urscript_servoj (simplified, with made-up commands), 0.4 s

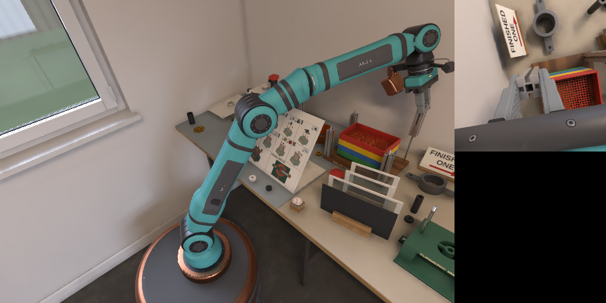R joints 19 27 54 -18 90 -115, 870 -354 260, 3 -34 -94, -100 -8 0, 24. Base. Camera -32 -697 754, 33 73 -60, 85 -51 -15
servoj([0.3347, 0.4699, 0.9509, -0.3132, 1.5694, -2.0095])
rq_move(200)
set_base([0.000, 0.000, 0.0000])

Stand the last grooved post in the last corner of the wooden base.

servoj([0.3341, 0.4456, 1.1084, -0.3151, 1.4429, -1.9686])
rq_move(214)
set_base([0.000, 0.000, 0.0001])
